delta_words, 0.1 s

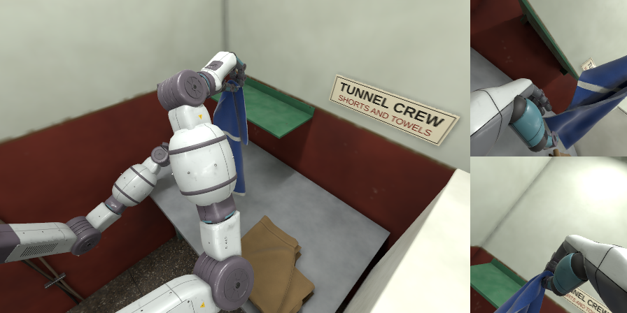R 1 330 705, 40 71 58, 40 -71 58, 0, tips 21 46 154, 28 68 156, 6 65 154. L -85 746 769, 76 12 -64, -64 0 -77, 49, tips 21 -23 153, 30 -93 154, 6 -93 154. Base. Camera 952, 0 67 74, 100 0 0

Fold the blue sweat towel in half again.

R right 0 close 1t503528489i500479492m501492496 L open 1t500500500i500500500m500500500 B500500500
